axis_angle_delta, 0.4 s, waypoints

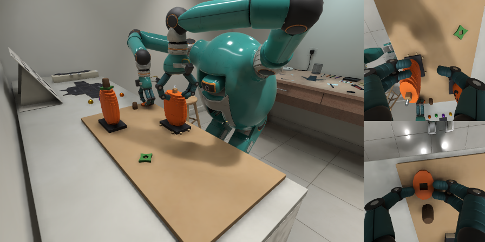R 376 -234 825, 0 0 -100, 6 100 0, 32, tips 0 -27 130, 12 23 130, -12 22 131. L 460 130 977, 0 -2 -100, 97 -23 1, 46, tips 0 32 130, 12 -31 130, -12 -31 131. Base. Camera 853 632 1206, -57 -69 -44, -77 63 1

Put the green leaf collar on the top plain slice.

right position: 0.1 0.4 2.3; rotation: 0.00 0.01 -1.00 1.3; gripper: 1.7; thumb: 0.0 0.6 -0.2; index: 0.0 -0.4 -0.1; middle: 0.0 -0.5 -0.2
left position: 8.1 3.3 -7.6; rotation: 0.04 -0.02 -1.00 15.6; gripper: 4.6; thumb: 0.0 -0.1 0.0; index: 0.0 0.0 0.0; middle: 0.0 0.0 0.0
base: 0.0 0.0 0.0
